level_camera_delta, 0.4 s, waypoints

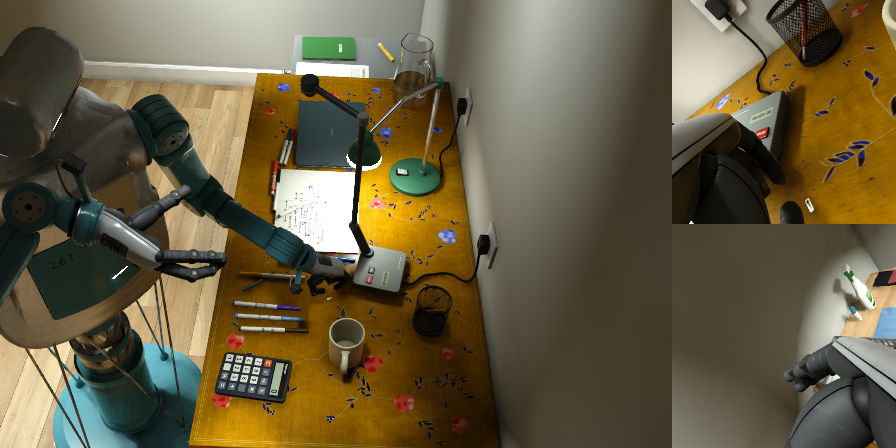R -168 711 627, 81 17 56, 49 34 -80, 96, tips 15 -12 123, 21 106 124, 4 106 125. L 33 1311 953, 1 100 0, -94 1 -35, 10, tips 17 -29 106, 18 -65 108, 6 -43 74. Camera 2091, 3 74 67, 100 -4 0

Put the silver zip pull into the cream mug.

L499502500500500500501t500501500i500500500m500500500
